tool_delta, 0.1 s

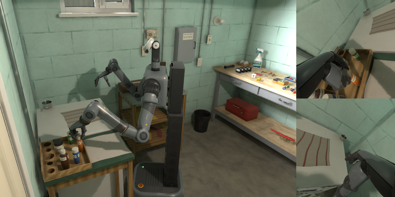R -393 695 1819, 0 100 0, -100 0 6, 96, tips 17 -13 122, 29 106 123, 6 107 125, -18 107 121. L -410 770 1121, 0 100 0, 98 0 -20, 18, tips 17 -31 122, 25 -66 124, 6 -65 124, -13 -40 62. Base. Camera 886, 1 41 91, 100 -1 0

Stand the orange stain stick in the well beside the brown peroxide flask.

L500500498500500500485t504469486i499518494m500518492r500500497 B500500500
